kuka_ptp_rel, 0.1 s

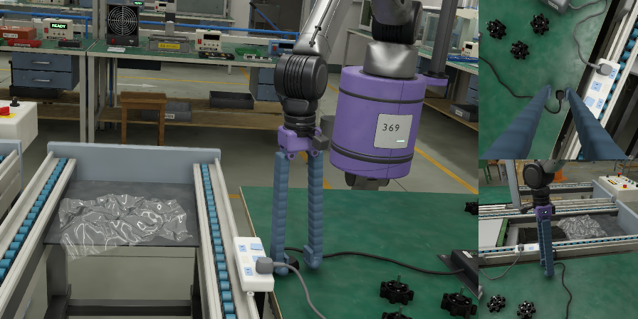R joints 38 67 67 5 50 -50, 728 -502 29, -1 10 -100, 15 -98 -10, 50. Torso joints 251. Camera 1755 -884 613, -93 21 -32, 19 98 8

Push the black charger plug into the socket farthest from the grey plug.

PTP_REL {A1 -0.54, A2 -0.76, A3 2.00, A4 -1.60, A5 -2.27, A6 -0.25}
